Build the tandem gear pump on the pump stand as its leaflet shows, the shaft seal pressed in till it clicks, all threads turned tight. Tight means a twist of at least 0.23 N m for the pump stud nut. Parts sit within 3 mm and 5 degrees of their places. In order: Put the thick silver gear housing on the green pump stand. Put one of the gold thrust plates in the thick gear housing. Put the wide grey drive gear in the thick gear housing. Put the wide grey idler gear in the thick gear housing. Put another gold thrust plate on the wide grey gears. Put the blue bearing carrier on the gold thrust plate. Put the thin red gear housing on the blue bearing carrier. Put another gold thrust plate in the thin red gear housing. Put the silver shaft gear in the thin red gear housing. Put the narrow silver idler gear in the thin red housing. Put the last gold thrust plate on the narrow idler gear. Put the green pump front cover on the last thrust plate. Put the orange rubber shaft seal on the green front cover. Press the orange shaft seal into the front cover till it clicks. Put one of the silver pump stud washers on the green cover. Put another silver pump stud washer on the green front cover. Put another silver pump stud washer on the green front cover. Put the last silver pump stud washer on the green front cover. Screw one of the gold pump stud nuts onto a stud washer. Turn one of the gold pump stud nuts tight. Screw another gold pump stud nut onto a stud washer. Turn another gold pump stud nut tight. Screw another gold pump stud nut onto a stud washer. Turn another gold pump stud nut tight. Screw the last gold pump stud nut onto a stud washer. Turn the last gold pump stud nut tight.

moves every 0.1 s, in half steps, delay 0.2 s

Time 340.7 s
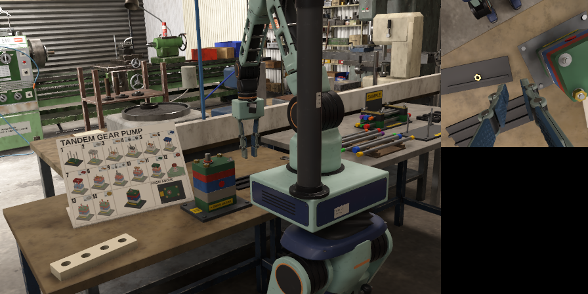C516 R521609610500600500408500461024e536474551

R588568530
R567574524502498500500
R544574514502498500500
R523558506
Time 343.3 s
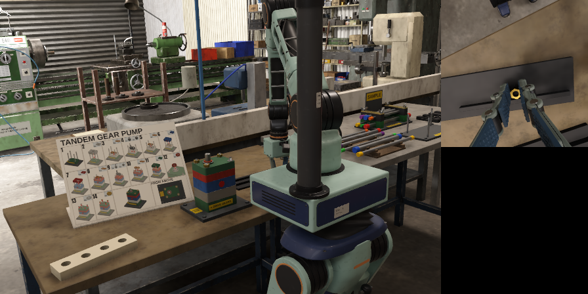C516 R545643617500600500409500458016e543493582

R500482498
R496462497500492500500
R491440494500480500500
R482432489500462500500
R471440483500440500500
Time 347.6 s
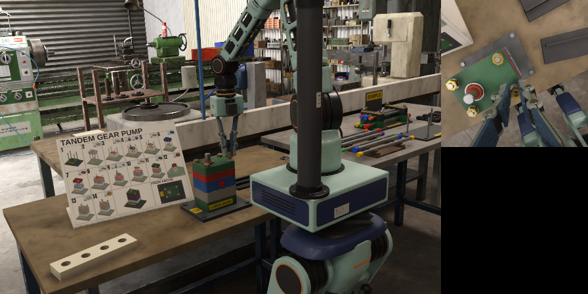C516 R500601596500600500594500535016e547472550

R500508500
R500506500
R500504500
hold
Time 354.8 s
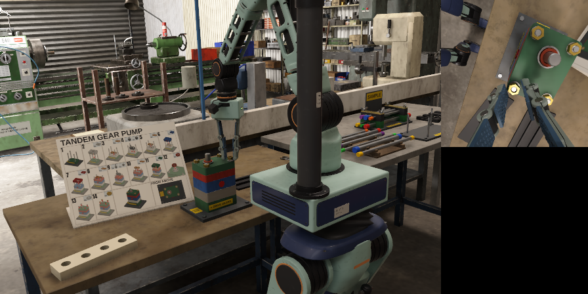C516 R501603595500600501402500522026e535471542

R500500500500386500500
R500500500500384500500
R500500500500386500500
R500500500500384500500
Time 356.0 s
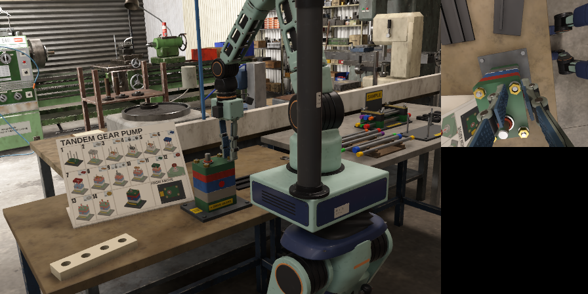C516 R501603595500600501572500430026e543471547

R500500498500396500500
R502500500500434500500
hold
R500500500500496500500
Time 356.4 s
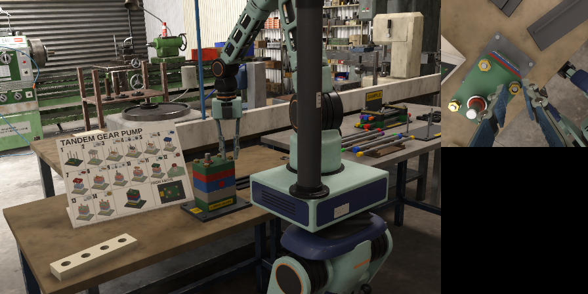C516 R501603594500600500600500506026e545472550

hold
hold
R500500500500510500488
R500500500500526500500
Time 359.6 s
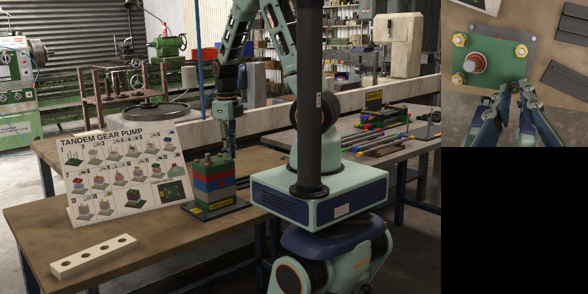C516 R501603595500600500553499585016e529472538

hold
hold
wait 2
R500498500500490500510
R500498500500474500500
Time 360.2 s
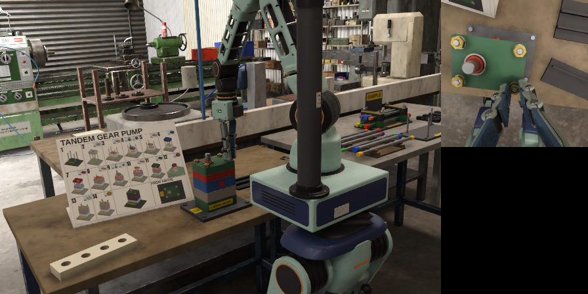C516 R501603595500600500554500584016e529472538

R500498500500438500500
R500500500500404500500
R502500500500390500500
R500500500500388500500
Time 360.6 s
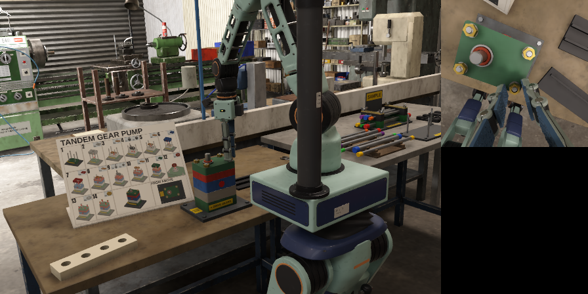C516 R501603595500600500523500597027e530472539

R500500500498386500500
R500500500498386500500
R500500500500386500500
R500500500500388500500
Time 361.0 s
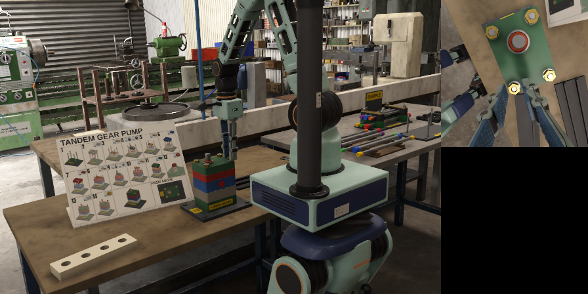C516 R501603595500600500442500581026e533471541

R500500500500388500500
R500500500500384500500
R500500500498386500500
R500500500498386500500
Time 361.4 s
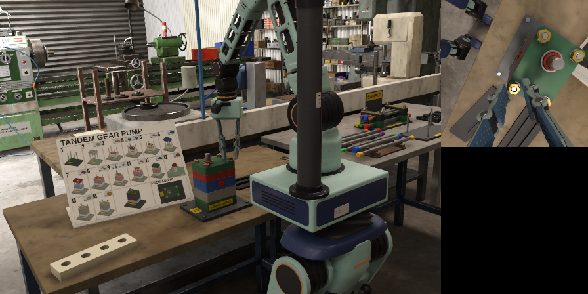C516 R501603595500600501401500510026e536471542

R500500500500386500500
R500498500500388500500
R500498500500388500500
R500500500500386500500
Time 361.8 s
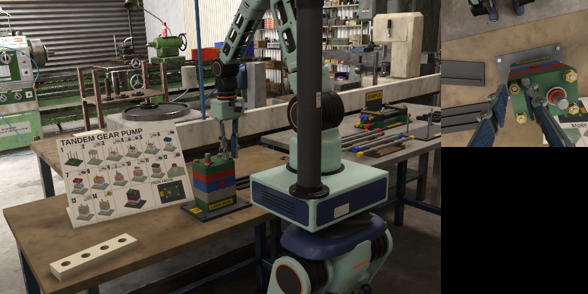C516 R501603595500600500428500431026e538471544

R500500500500386500500
R500500500500386500500
R500500500498388500500
R500500500500386500500
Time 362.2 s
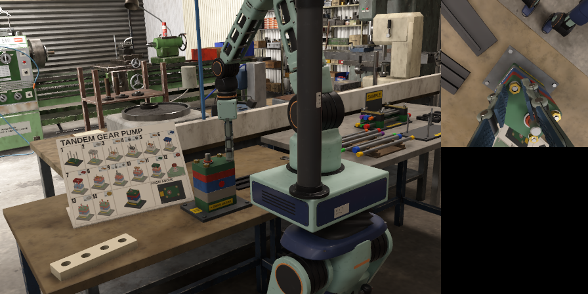C516 R501602595500600501505501400026e540471546

R500500500500386500500
R500500498500384500500
R500500500500386500500
R500500500500394500500
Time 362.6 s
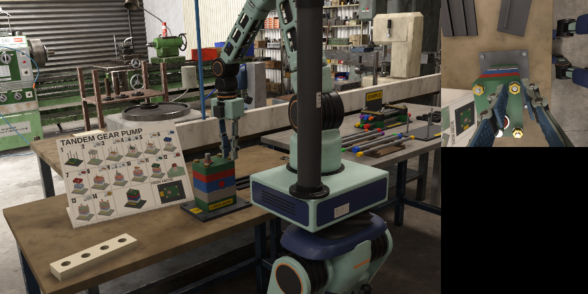C516 R501602595500600500579500438026e543471547

R500500500500434500500
hold
hold
hold
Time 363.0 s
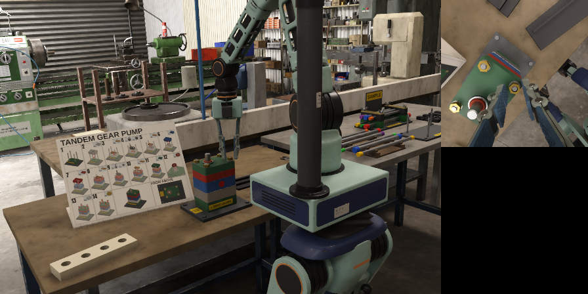C516 R501602595500600500600500496026e545471549

hold
hold
R500502500
hold
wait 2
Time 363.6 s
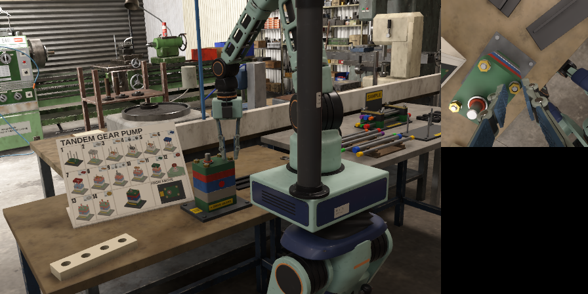C516 R501603594500600500600500495027e545471549

R502500500500510500488
R502500500500526500500
R500500500500562500500
R500500500500598500500
R500500500500614500496
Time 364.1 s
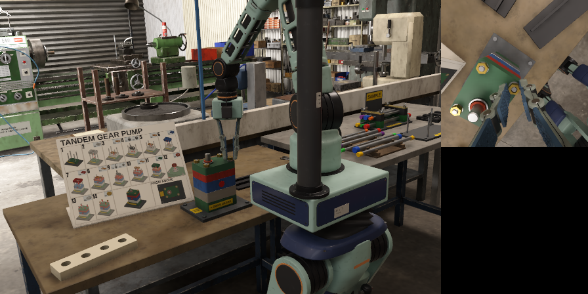C516 R501603595500600500599500486017e545471549

R500500500500616500500
R500500500500618500500
R500500500500620500500
R500500500500616500500
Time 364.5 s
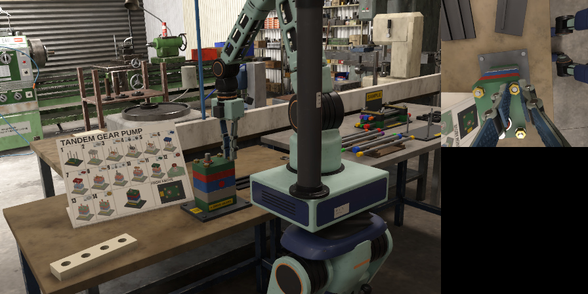C516 R501603595500600500559500419016e542471547

R500500502500616500500
R500500502500620500500
R500500502500618500500
R500500502500618500500
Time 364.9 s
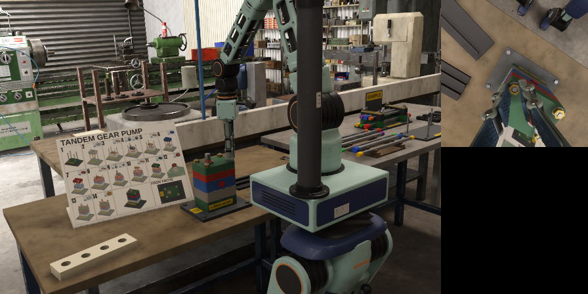C516 R501603594500600500474500404016e540471545

R500500502502620500500
R500500502502618500500
R500500502500618500500
R500500502500616500500
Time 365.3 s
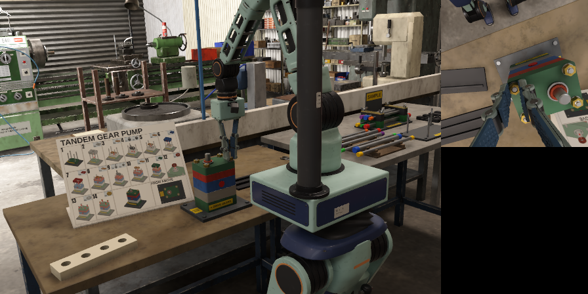C516 R501603594500600500408500460016e537471544

R502500502500620500500
R502500502500620500500
R502500502502620498500
R502500502502618498500
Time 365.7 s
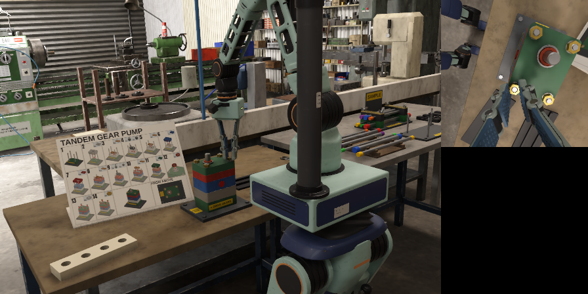C516 R501603594500600500411500546016e535471542

R502500502500620500500
R502500502500620500500
R502500502500618498500
R502500502502620498500
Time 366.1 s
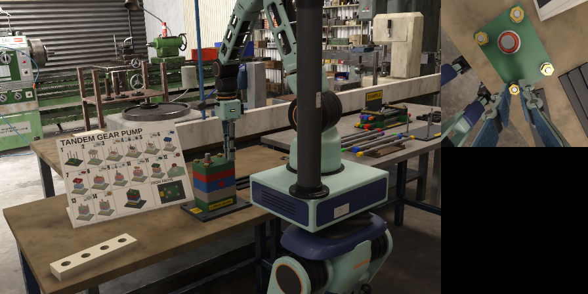C516 R501603595500600500480500598016e532471540

R502500500502610498500
R502500500500568500500
hold
hold
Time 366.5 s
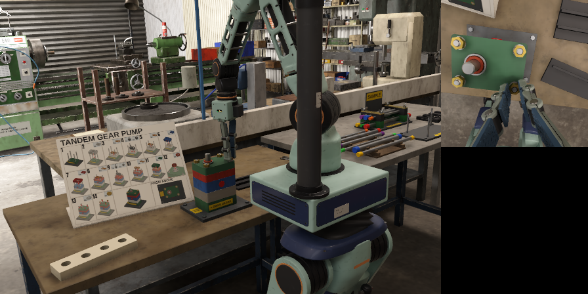C516 R501603595500600500562500578016e529472538

hold
R502500500500490500510
R502500500500474500500
R502500500500440498500
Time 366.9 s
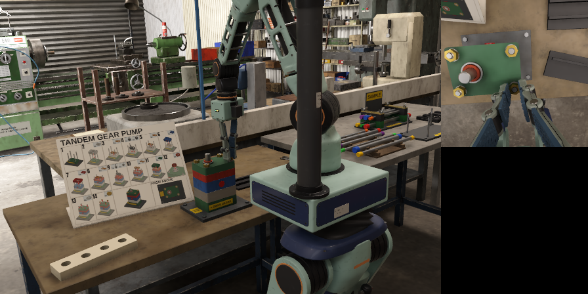C516 R501603595500600500570500571016e528472538

R498500500500406500500
R498500500500390500500
R500500500500386500500
R500500500500386500500
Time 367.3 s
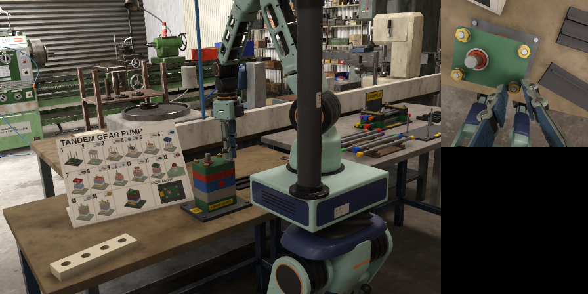C516 R501603595500600500534500594026e530472539

R500500500500386500500
R500500500498386500500
R500500500498386500500
R500500500500386500500
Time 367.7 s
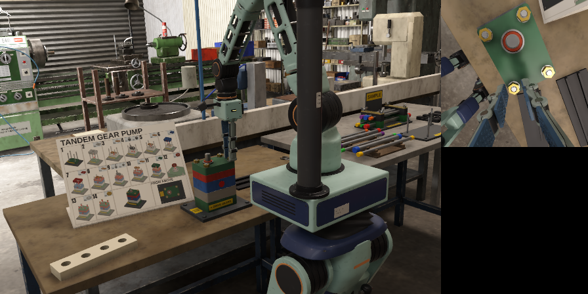C516 R501603595500600501451499587026e533471541

R500500500500388500500
R500500500498388500500
R500500500498386500500
R500500500500384500500
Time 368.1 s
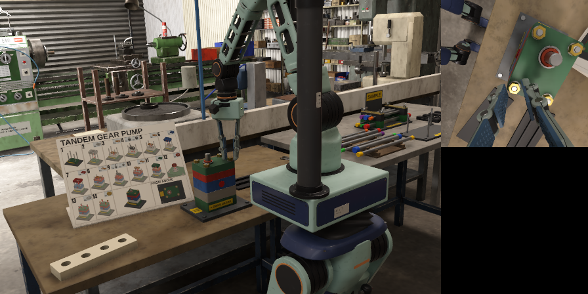C516 R501603595500600501402500520026e536471543

R500500500500388500500
R500500500500388500500
R500500500500386500500
R500500500500386500500
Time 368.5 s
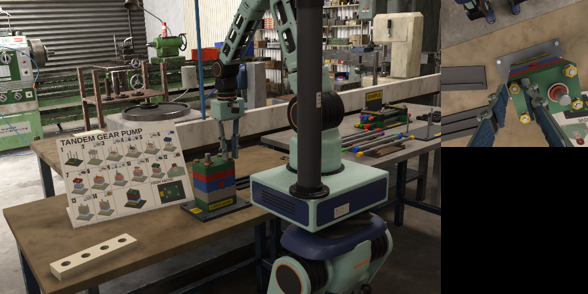C516 R501603595500600500421500439026e538471544

R500500500498386500500
R500500500498386500500
R500500500500384500500
R500500500500388500500
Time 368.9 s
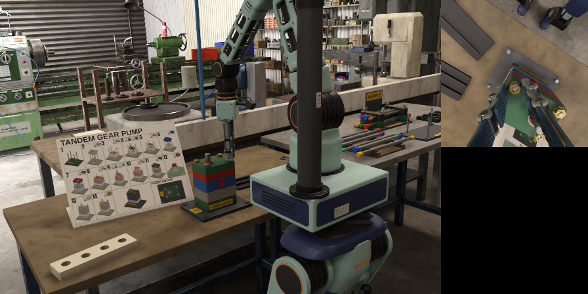C516 R501603595500600500494500400026e540471546

R500500500500386500500
R500502500500386500500
R500500500500394500500
R500500500500432500500
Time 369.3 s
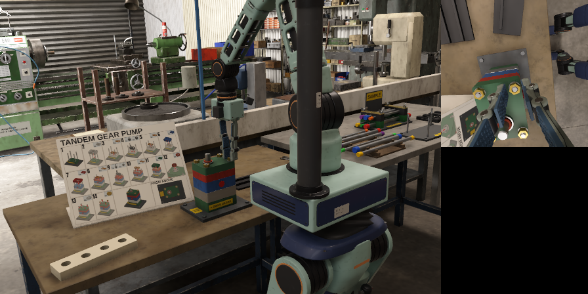C516 R501603595500600500572500431026e543471548

hold
hold
R500500500500500500500
hold
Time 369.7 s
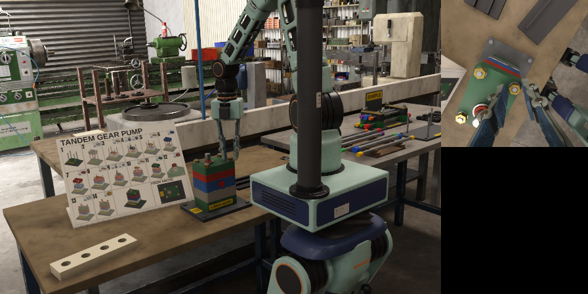C516 R501603595500600500597500475026e544472549

R500500500500502500488
R502500500500510500500
R502500500500524500500
R500500500500562500500
R500500498500596500500
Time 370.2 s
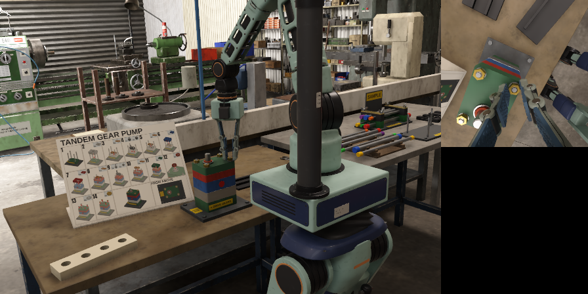C516 R501603595500600500595500470017e544471549

R500500500500612500500
R500500500500614500497
R500500500500614500500
R500500500500614500500
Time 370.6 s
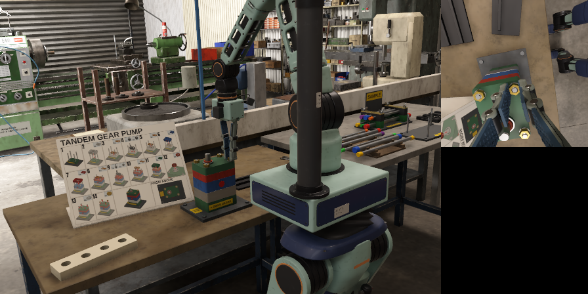C516 R501603595500600500552500415016e542471548

R500500500500616500500
R500500500500616500500
R500500502500616500500
R500500502500616500500
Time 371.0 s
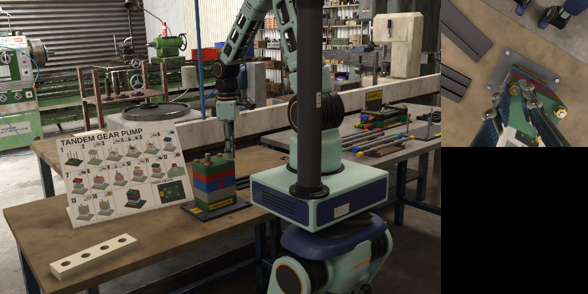C516 R502603594500600500470500405016e540471546

R500500502502614498500
R500500502502614498500
R500500502500614500500
R500500502500614500500
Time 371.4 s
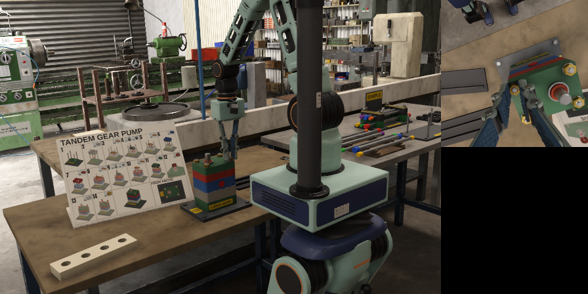C516 R501603594501600500408501461016e537471544

R502500502502614500500
R502500502502616500500
R502500502502616500500
R502500502500614500500
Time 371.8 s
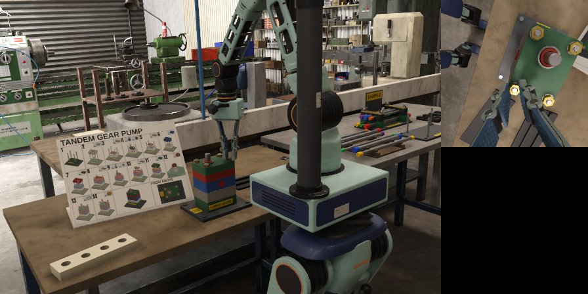C516 R501603594500600500410500545016e535471542

R502500502500614500500
R502500502500614498500
R502500500502616498500
R502500500502614500500
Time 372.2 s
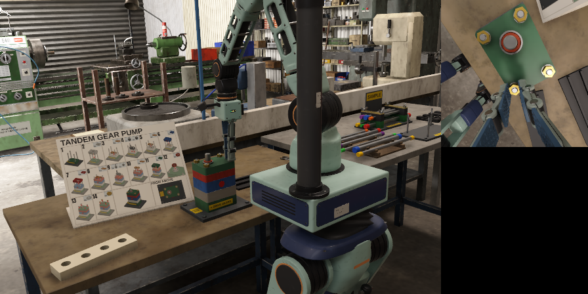C516 R501603594500600500476500597016e532471541

R502500500502616500500
R502500500500608500500
R502500500500568498500
hold
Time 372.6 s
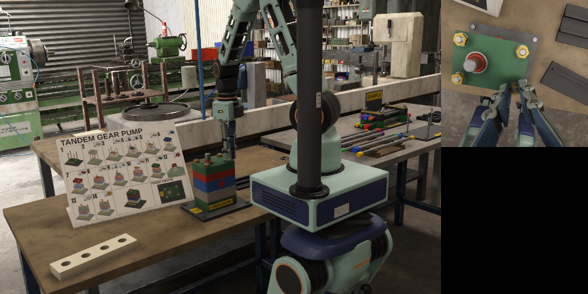C516 R501604595500600500558500582016e529472538

hold
hold
R502500500500490500510
R502500500500474500500
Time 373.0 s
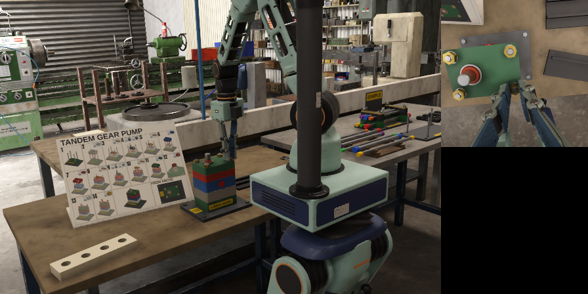C516 R501604595500600500573500569016e528472538

R502500500500438500500
R500500500500404500500
R500500498500388500500
R500500498498388500500
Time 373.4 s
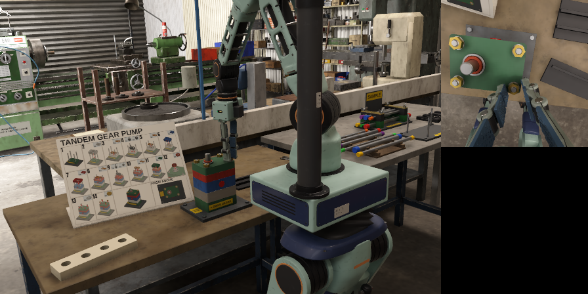C516 R501604595500600500546500589026e529472538

R500500500498386500500
R500500502500386500500
R500498500500386500500
R500500498500386500500
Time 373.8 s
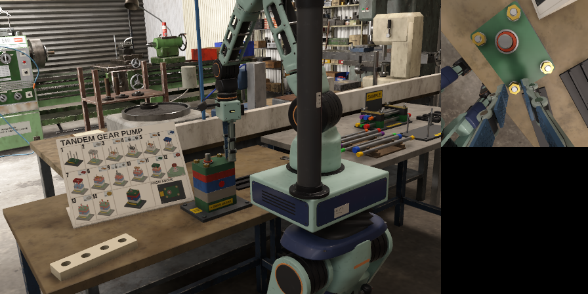C516 R501604595500600500463500593026e532472541

R500500500500388500500
R500500500498386500500
R500500500498388500500
R500500500500386500500
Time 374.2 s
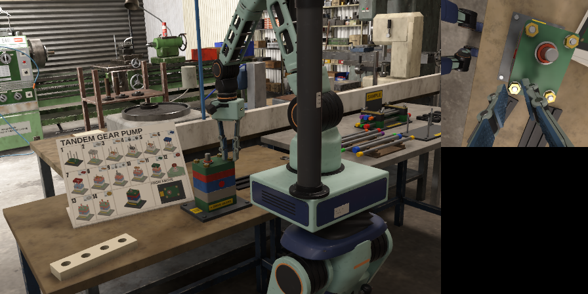C516 R502603595500600501406500533026e535471542

R500500500500386500500
R500500500500386500500
R500500500500386500500
R500500500498386500500
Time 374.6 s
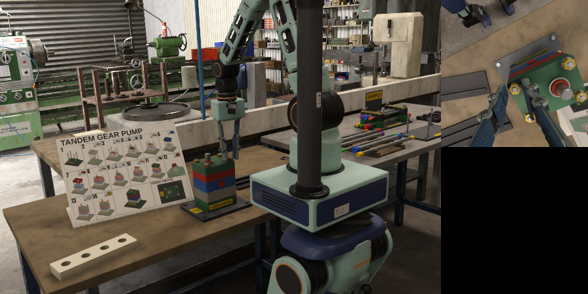C516 R501603595500600500413500450026e537471544

R500500500498388500500
R500500500500388500500
R500500500500386500500
R500500500500388500500
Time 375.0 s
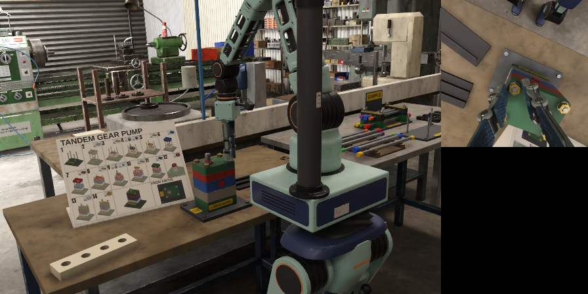C516 R501603595500600500481500402026e540471546

R500500502500386500500
R500500500500388500500
R500500500500386500500
R500500500500396500500
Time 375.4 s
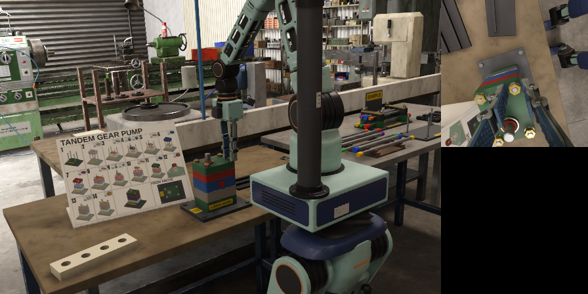C516 R501603595500600500562500422026e542471548

R500500500500432500500
hold
R500500500500496500500
R500500500500500500500
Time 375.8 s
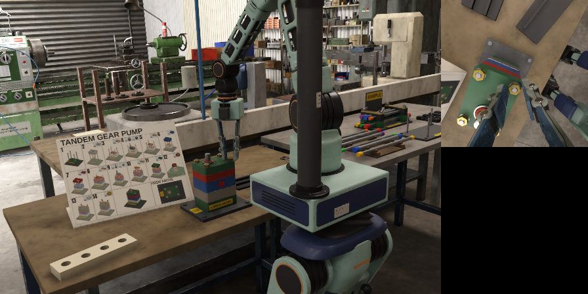C516 R501603595500600500596500472026e544472549

R500500500500502500486
R500500500500510500500
R500500500500524500500
R500500500500558500500
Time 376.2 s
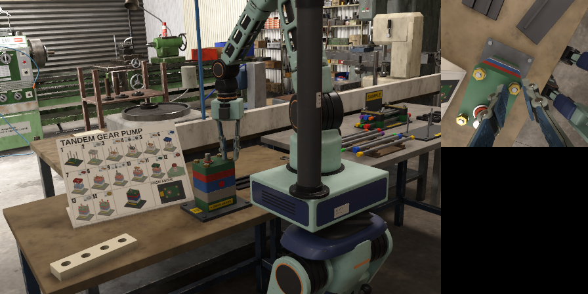C516 R501603595500600500596500471023e544472549

R500500500500590500500
R500500500500606500500
R500500500500606500494
R500500500500606500500
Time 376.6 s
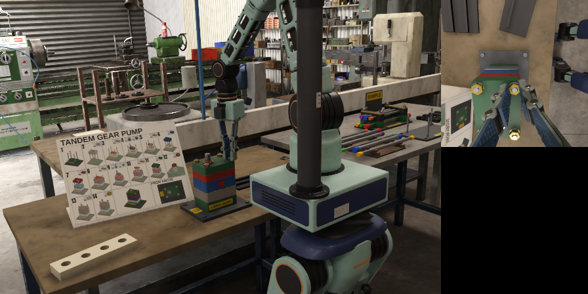C516 R501604595500600500569500428016e543471548

R500500500500606500500
R500500500500608500500
R500500500500606500500
R500500500500608500500
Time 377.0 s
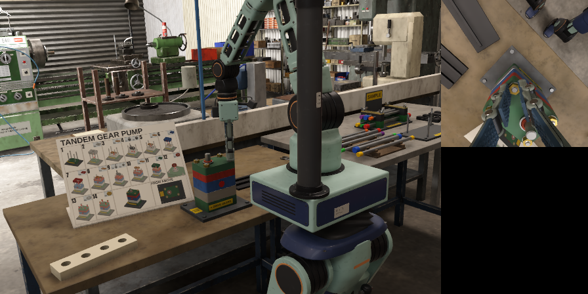C516 R501604595500600500497500400016e541471547

R500500502500604500500
R500500502500606500500
R500500502500608500500
R500500502502608500500
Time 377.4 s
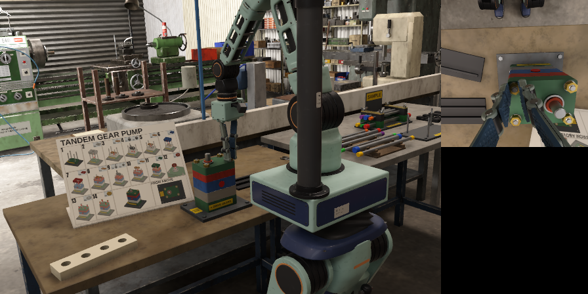C516 R501604594500600500426500433016e538471545

R500500502502604498500
R500500502500582500500
R500500502500558500500
R500500502500550500500
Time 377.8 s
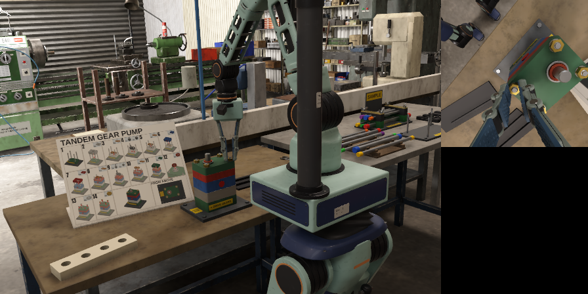C516 R501604594500600500400500505016e536471543

R500500502502548500500
R500500502502548500500
R500500502500548500500
R500500502500546500500
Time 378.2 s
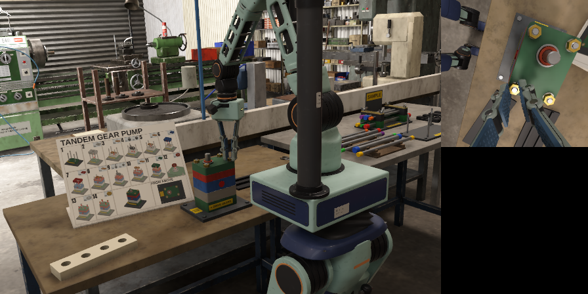C516 R501604594500600500409500542016e535471543

R500500502500546500500
R500500502500548500500
R502500500502548500500
R500500500500490500500
